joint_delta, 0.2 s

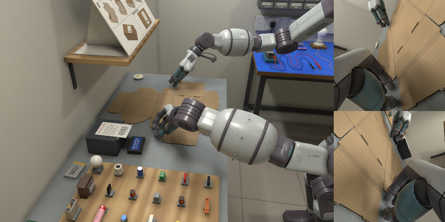R joints 44 35 -27 87 73 -47 -80, 798 -219 821, 57 4 -82, 17 97 17, 14, tips 19 41 153, 30 75 155, 6 75 155. L joints 42 30 -21 86 69 -52 -82, 804 208 822, 57 -5 -82, -16 97 -17, 13, tips 21 -41 153, 30 -75 155, 6 -75 154. Torso joints 514. Base. Camera 625 1035 1467, 14 -82 -55, -99 -17 -1

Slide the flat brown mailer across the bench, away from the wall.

R501494498485504503488501t502499500i500500500m500500500 L502496497488503503488501t501500500i500499500m500500500 B500500500
